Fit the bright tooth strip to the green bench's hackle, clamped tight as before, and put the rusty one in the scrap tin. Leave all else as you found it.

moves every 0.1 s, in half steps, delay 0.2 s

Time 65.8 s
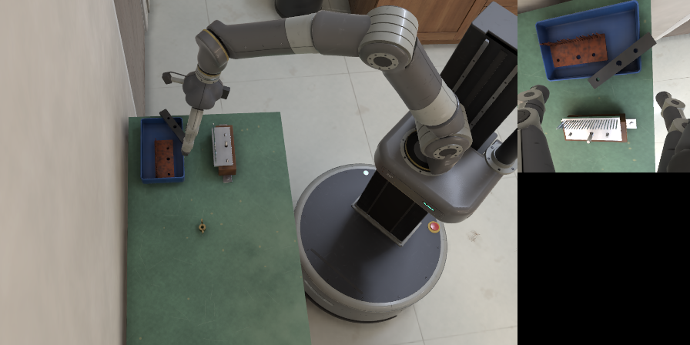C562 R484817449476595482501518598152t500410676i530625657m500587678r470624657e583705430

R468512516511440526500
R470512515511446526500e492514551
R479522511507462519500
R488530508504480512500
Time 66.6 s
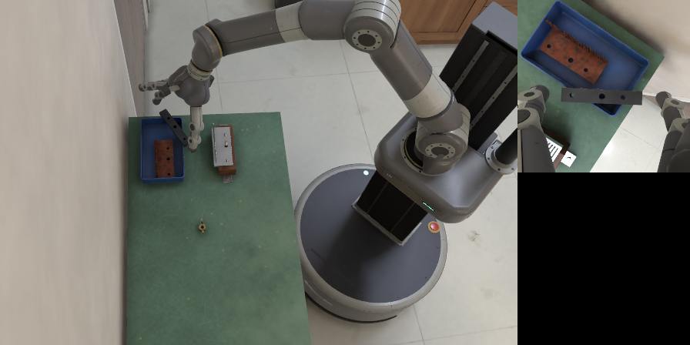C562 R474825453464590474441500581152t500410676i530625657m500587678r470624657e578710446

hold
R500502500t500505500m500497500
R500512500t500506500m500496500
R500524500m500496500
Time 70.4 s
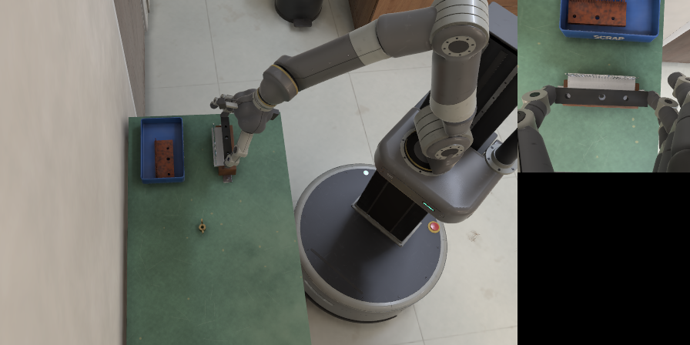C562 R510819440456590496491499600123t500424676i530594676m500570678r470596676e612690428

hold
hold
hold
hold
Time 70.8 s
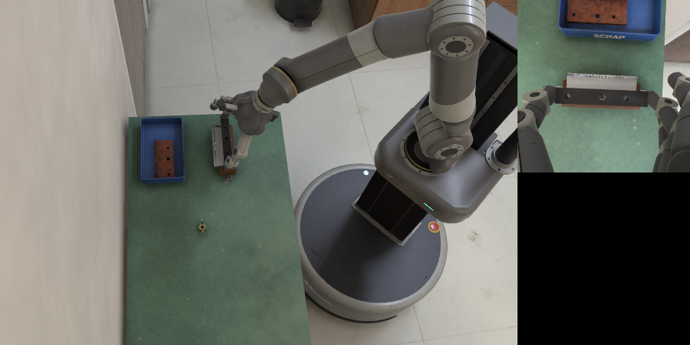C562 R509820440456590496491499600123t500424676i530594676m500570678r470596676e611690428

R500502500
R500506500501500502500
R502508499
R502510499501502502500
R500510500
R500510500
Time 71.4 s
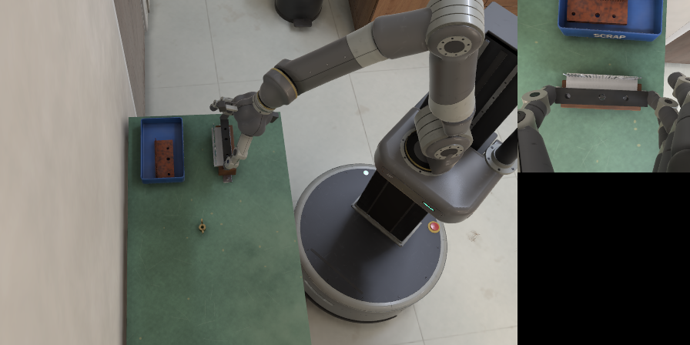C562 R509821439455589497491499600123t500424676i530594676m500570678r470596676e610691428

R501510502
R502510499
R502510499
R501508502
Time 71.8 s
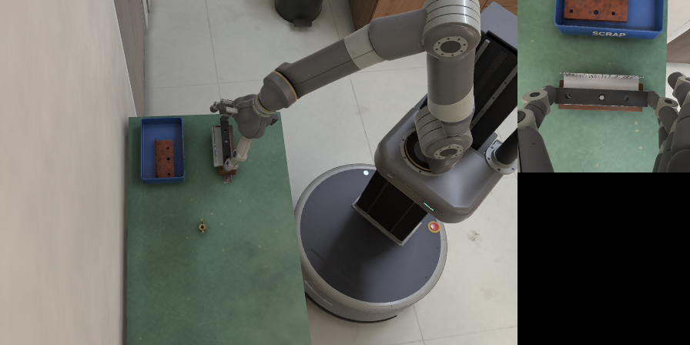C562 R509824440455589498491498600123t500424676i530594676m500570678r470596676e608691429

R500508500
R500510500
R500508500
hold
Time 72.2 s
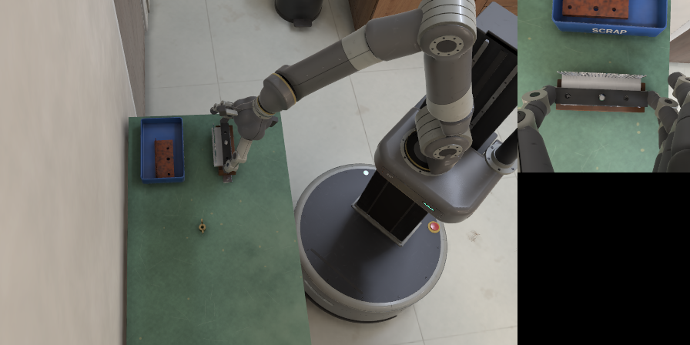C562 R509826440455589497491498600123t500424676i530594676m500570678r470596676e607692429

hold
R500502500t500510502i500502500m500485502r500501499
Rt500505503i500509496m500493503r500508496
Rt500494502i500519490m500506502r500516491
Rt500487500i500523486m500517500r500521487
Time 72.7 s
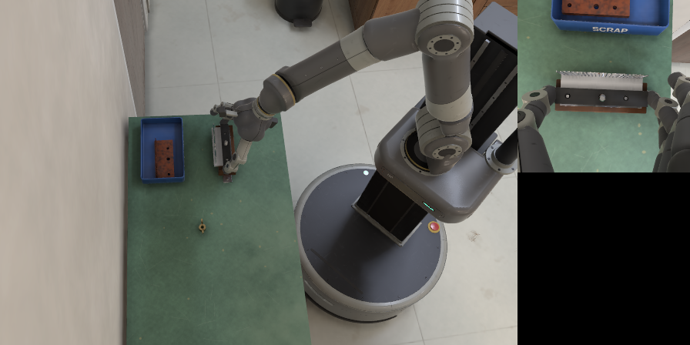C562 R509827440455589497491499600123t500424676i530595676m500570678r470596676e606692430

Rt500490500i500519487m500515499r500520486
Rt500494500i500512490m500513498
Rt500494499i500506495m500507498r500508493
Rm500504499
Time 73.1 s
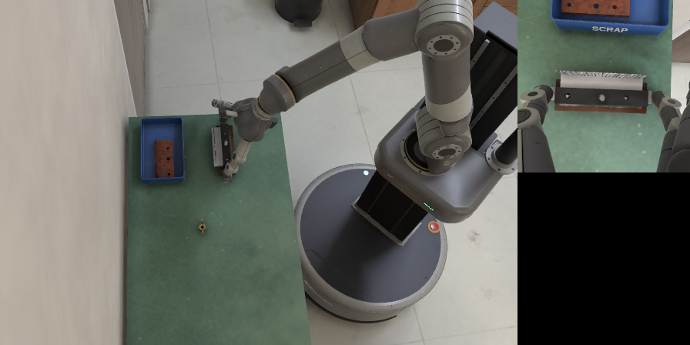C562 R509828440455589497491499600147t500413677i530619662m500584680r470617664e606692430

hold
R500490500t500507500i500503497m500492500
R500472500t500512500m500488500
R500458496m500489500
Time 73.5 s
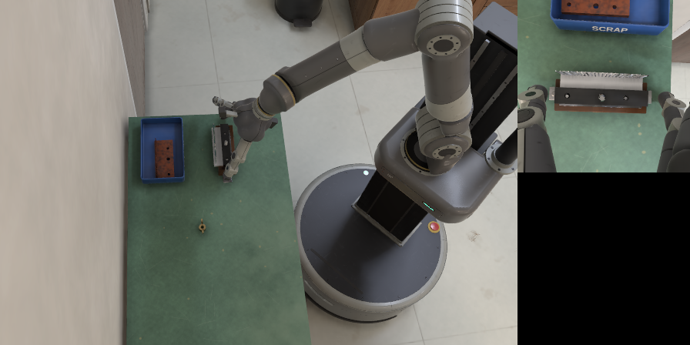C562 R509828440455589497491499600152t500408676i530623659m500590678r470622659e606692430

R499452489t500509499m500489499
R496452479t500507499m500489499
R491456469t500507500m500489500
R488466454499498498500t500507500m500488500
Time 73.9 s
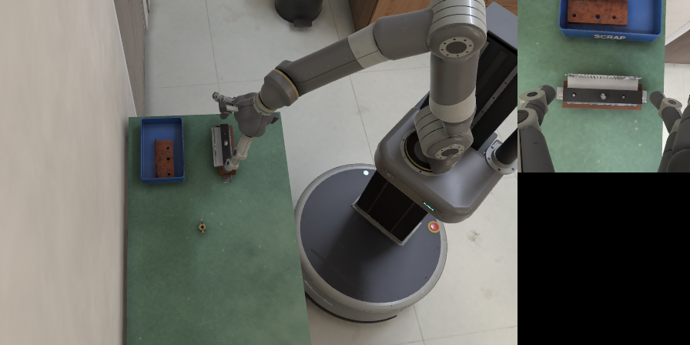C562 R509819439454589497491499600133t500420676i530621660m500576678r470622660e612690427

R485480440t500507499m500487500
R482492429501498497500t500508499m500488500
R481500422t500508499m500488500
R480506421499498498500t500509500m500488500
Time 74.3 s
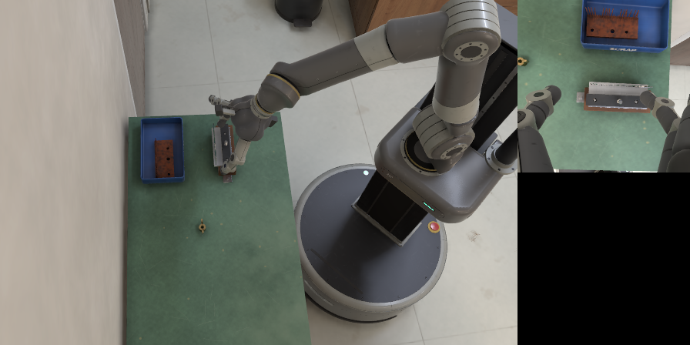C562 R507812429455589497491499600109t500428676i530621660m500561678r470622660e615689424

R482506420499498498500t500509500m500488500
R482508420499498498500t500510500m500488500
R482508420499498498500t500510500m500495500
R481510422499498498500t500510500m500495500e476514470
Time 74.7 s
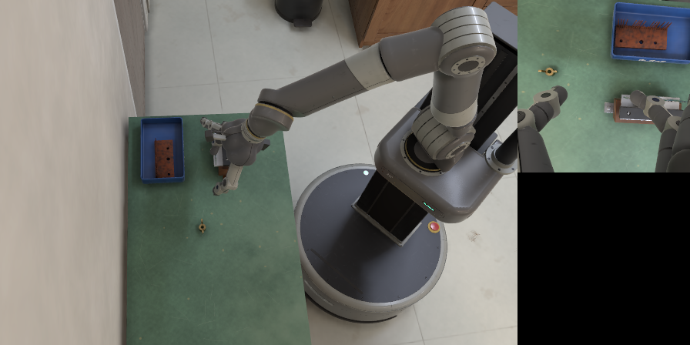C562 R503813411457590496489499599086t500438676i530621660m500546678r470622660e612691417

R481514422499498498500t500510500m500497500
R482528426499498498500t500512500
R484552434t500512500
R489566452t500502500i500503497m500494499r500502498
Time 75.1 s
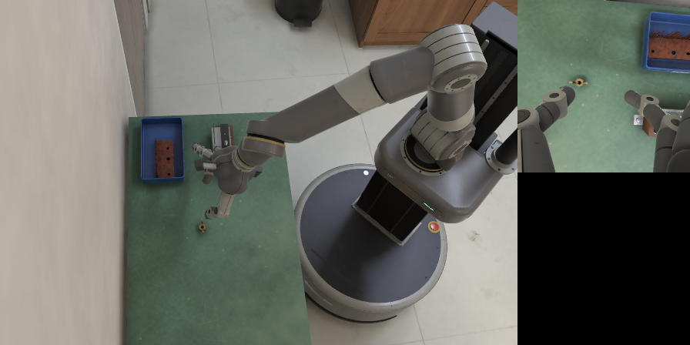C562 R498815394459591496488499599067t500449676i530621660m500539678r470622660e606694409

R494562474t500502500i500504497m500499500r500503497
R499542494t500502500m500498500r500503497
R501518502t500507499i500501499m500494499r500501499
Rt500501500i500502498m500501500r500504497
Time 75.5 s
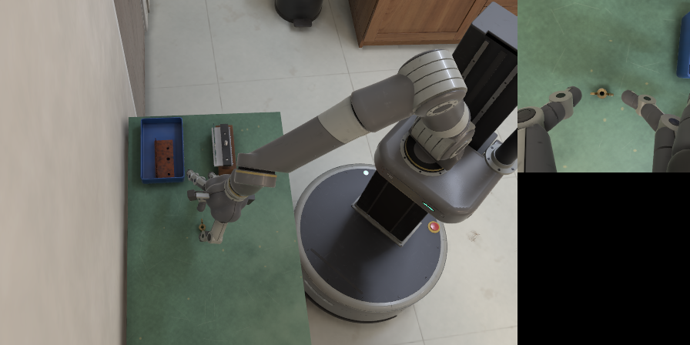C562 R496828383459591496488499599056t500456676i530621660m500535678r470621660e598700400

R500500500499500498500t500502500m500503500r500505496
R500500500m500505501r500504496
hold
R502506499t500505500m500496500
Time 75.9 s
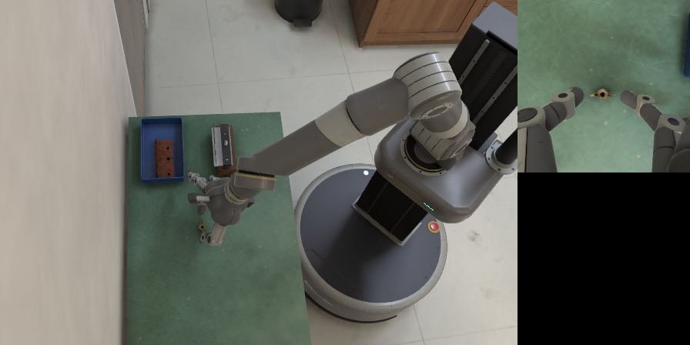C562 R496830383460591495488500599052t500460676i530624657m500535677r470623658e596701400

R500522500m500495500
R500528500500502500500t500505500m500495500
R500516500t500505500m500495500
Rt500505500m500495500
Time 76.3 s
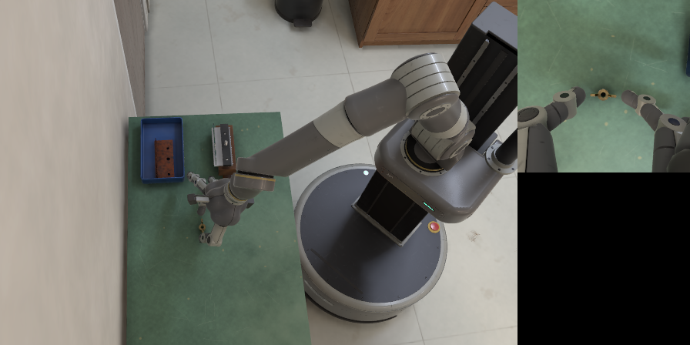C562 R496832383460591495488500599048t500463676i530625657m500534678r470621661e595702400

Rt500505500m500495500
Rt500504500m500495500
Rt500501500m500499500
Rt500503499i500496503m500495498r500502498
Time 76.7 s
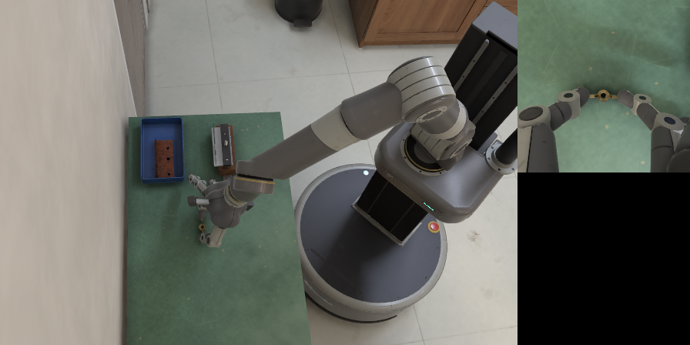C562 R496834383460591495489500599038t500468676i530625657m500529678r470621661e594703399

Ri500493506m500494498r500499501
Rt500504499i500493506m500493498r500497503
Ri500492506r500497503
Ri500492506r500496503
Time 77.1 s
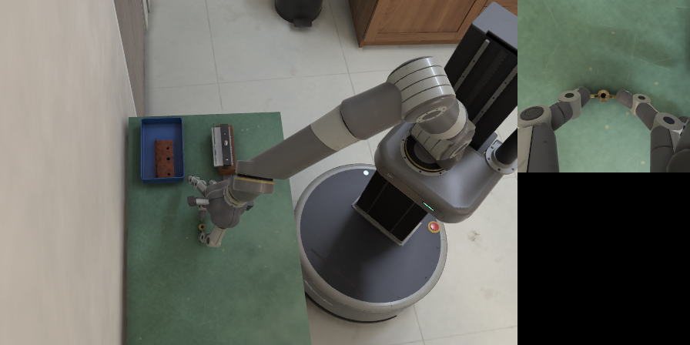C562 R496834383460591495489500599036t500469676i530620660m500528678r470619662e594703399

R500488500i500492506
R500464500i500492505
R501442502
R503432510
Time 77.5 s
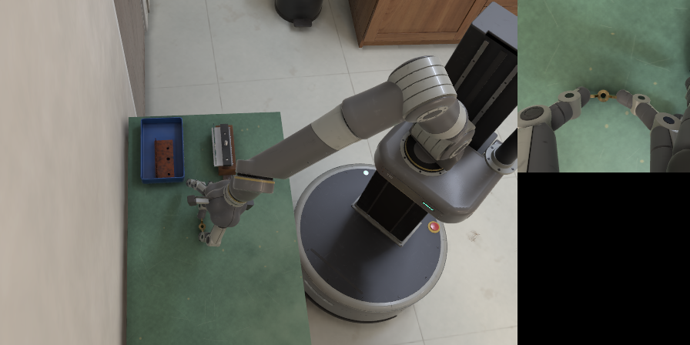C562 R496832383460591495489500599036t500469676i530611668m500528678r470612667e595702399

R506430524500496500500i500498501r500502498
R510434542500492500500
R516448566502490499500
R521468586501488497500
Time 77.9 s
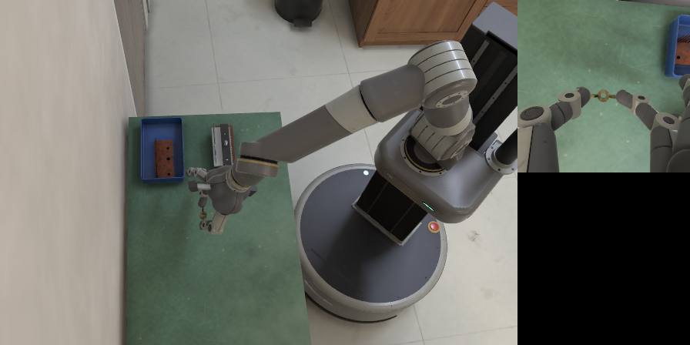C562 R497817386459591494486500599036t500469676i530606670m500528678r470610669e602697404

R523488598499486498500
R525500606500486500500
R525504606500484500500
R525504606499484498500
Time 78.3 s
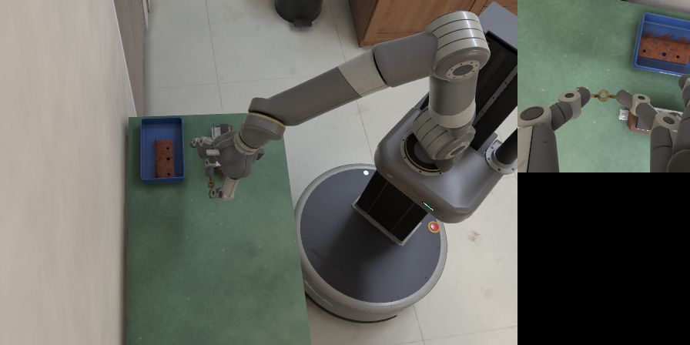C562 R502812406461591491477500597036t500469676i530606671m500528678r470608670e609692416

R525506606501484497500
R524504604502484499500
R522510583500488500500
R513524552500492500500
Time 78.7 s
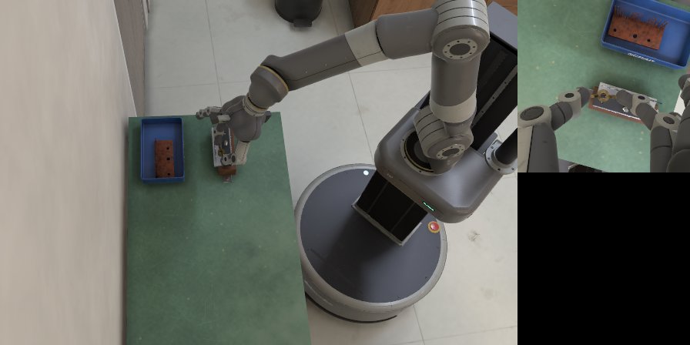C562 R507813429462592486465500594036t500469676i530605671m500528678r470608670e611690427

R506526524
R501514506
hold
hold
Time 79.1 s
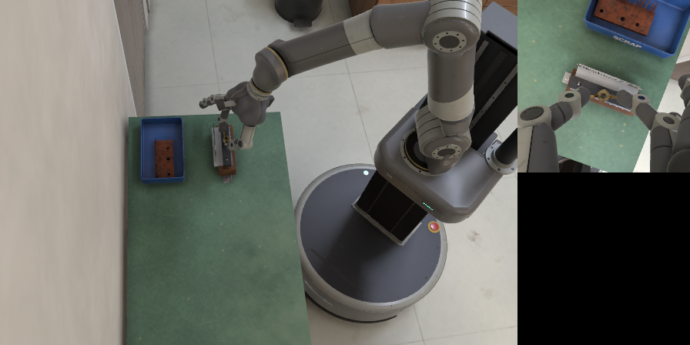C562 R510817439463592484460500592036t500469676i530605671m500528678r470608670e609691431

hold
R500504500
R500510500
R500512500
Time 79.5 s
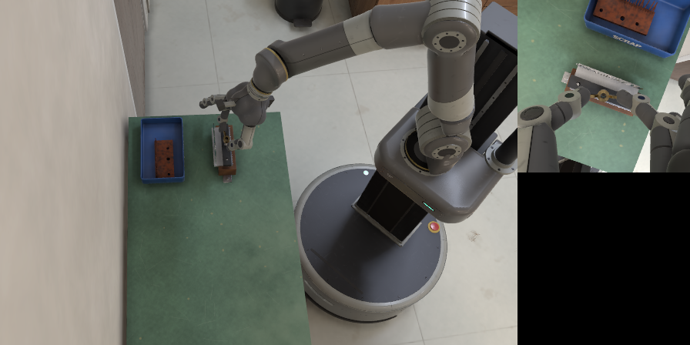C562 R510817439463592484461500592036t500469676i530605671m500528678r470608670e609691431

R500512500
R500510500
R500510500
hold
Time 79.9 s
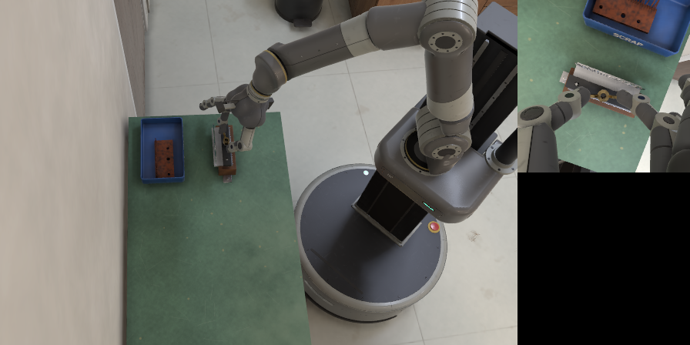C562 R510820439463592484461500592036t500469676i530605671m500528678r470608670e608692431

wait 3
Rt500502500m500497500r500503498
R500498500t500499500m500500501r500501500
R500496500t500498500m500501500
R500490500t500497500m500503500
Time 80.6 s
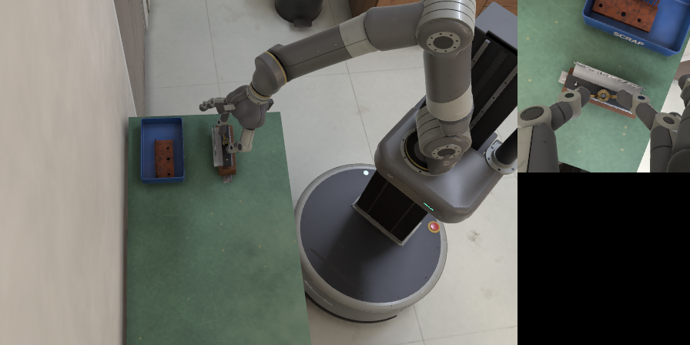C562 R510820439463592484461500592036t500469676i530605671m500528678r470608670e607692431

R501472502501496502500t500496500m500504499r500499501
R503458501504490503500t500494500i500505497m500508500r500504497
R504464500514472506500i500512492r500510492
R505478502523452511500t500496500i500513491r500511492
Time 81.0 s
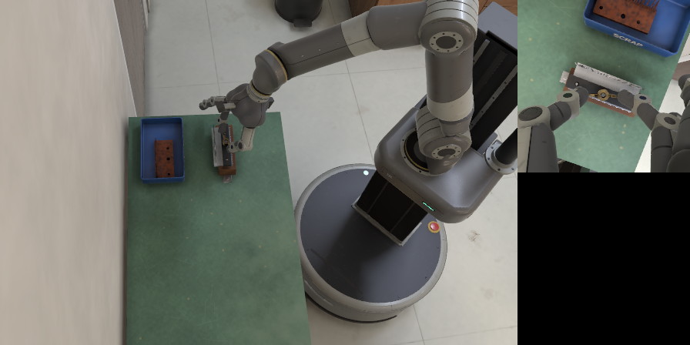C562 R510817440463591484460499591042t500466676i530605671m500531678r470608670e609691431

R506492504529442512500i500512491r500512491
R507498505531438513500i500509493r500508493
R508502503530438511500
R508502503530438511500r500504496
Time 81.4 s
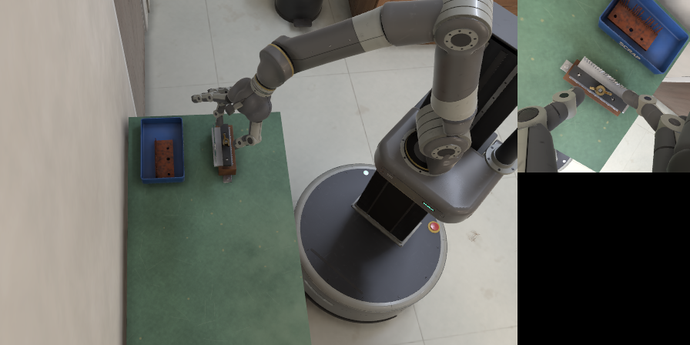C562 R511812440461591486434482573053t500461676i530618662m500537678r470620662e614689431

R508502503532438510500r500505496
R508502503532438510500i500501499
R508510503531442509500
R507522505529448508500
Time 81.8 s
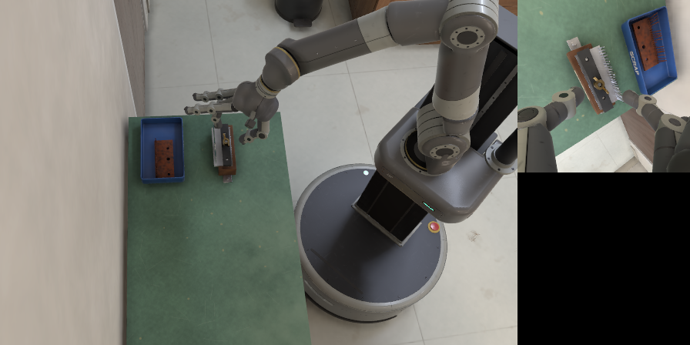C562 R512812441459590489411463527053t500461676i530624658m500537678r470621660e617689432

R504534503519466506500
R503538501508486503500
R502526499503496501500
hold
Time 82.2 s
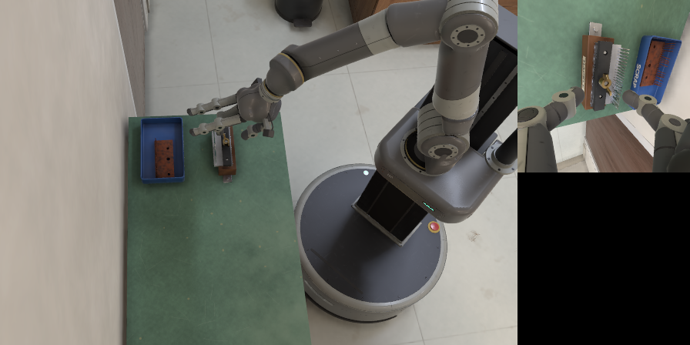C562 R514817441457590491412456485053t500461676i530625657m500537678r470625657e616689433

hold
hold
R500504500
R500508500
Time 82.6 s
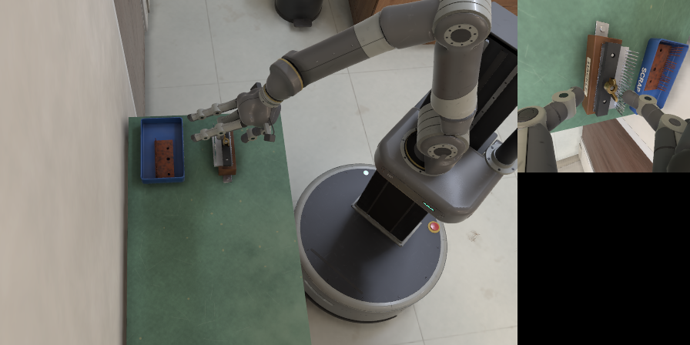C562 R514820441457590492412456482053t500461676i530625657m500537678r470625657e614690433

R500514500
R500516500
R501510506
R502504513
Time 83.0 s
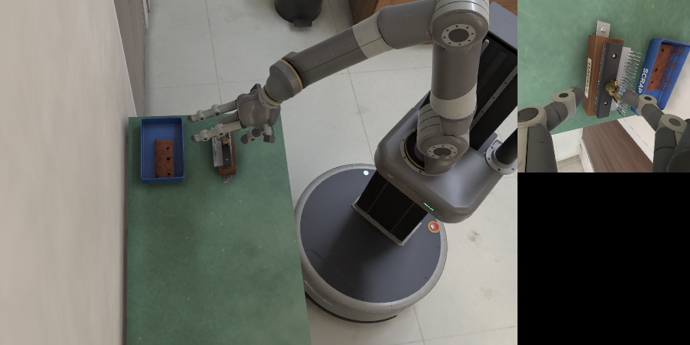C562 R514822441457590492412456483053t500461676i530625657m500537678r470625657e613690434

R506500517
R513500520
R522500518
R528500511m500497499
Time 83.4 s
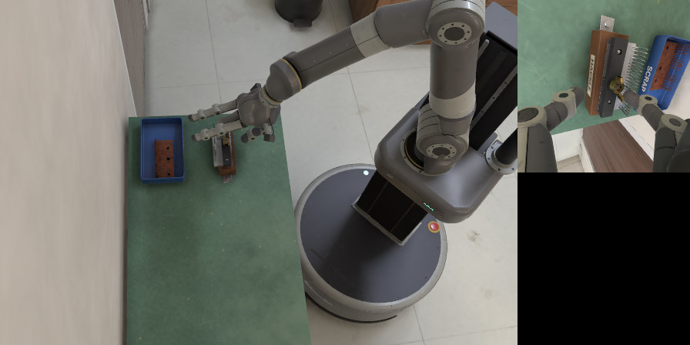C562 R514823444457590492412456482055t500461676i530625657m500539679r470625657e612690435

R528500502m500496499
R528500493m500495499
R525500483m500494499
R520500477m500493499
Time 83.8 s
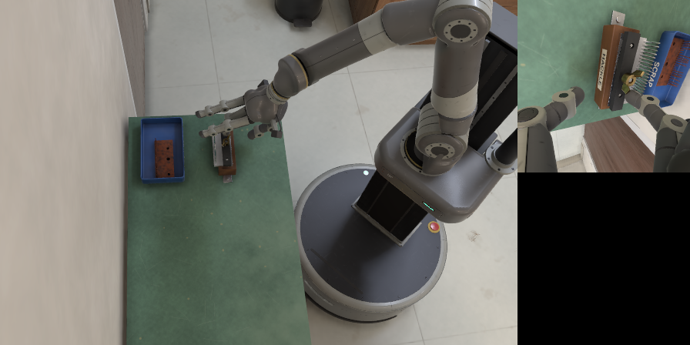C562 R519823446456590492412456483057t500461676i530625657m500541679r470625657e615689436

R511500472
R502502470
R493500472
R484500477m500501500
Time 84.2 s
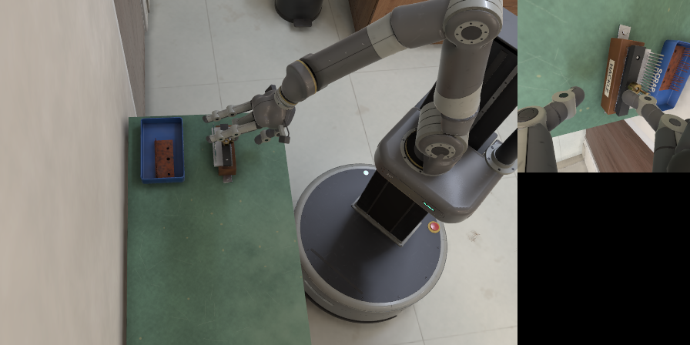C562 R524823442456590492412456483052t500461676i530625657m500535678r470625657e619688434

R476500483
R471500488m500504501
R471500497m500505501
R472500507m500507501
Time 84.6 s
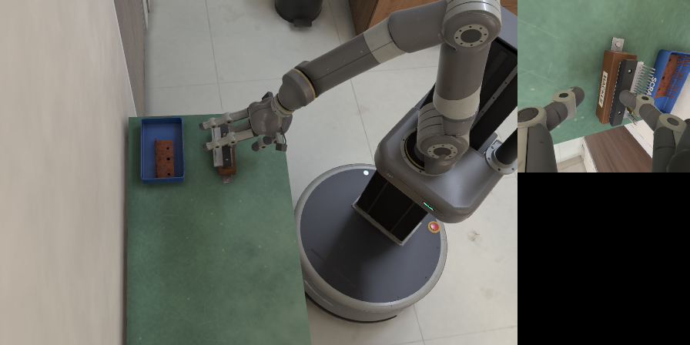C562 R521823437457590492412456483048t500461676i530625657m500532677r470625657e617689433

R475500517m500508501
R480500523m500508502
R488500529m500507502
R496500531m500505501e496502518
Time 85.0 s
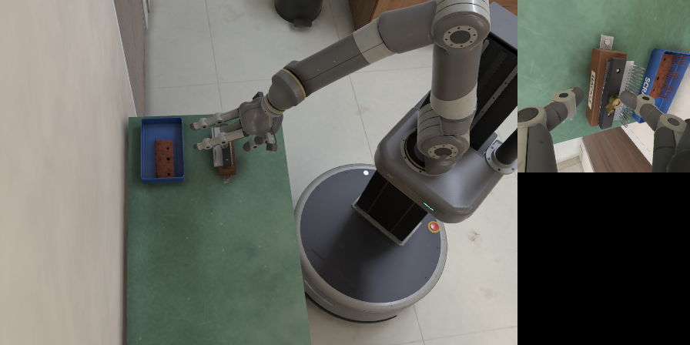C562 R515824437457590491412456482050t500461676i530625657m500534677r470625657e613690433

R506500530
R515500529
R522500520m500499500
R527502513m500496499
